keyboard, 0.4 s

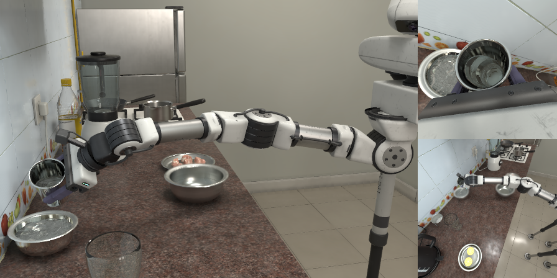R -368 369 877, -82 55 14, -27 -59 76, 67. Camera 492, 0 28 96, 100 0 0

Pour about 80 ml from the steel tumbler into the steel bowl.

> x10
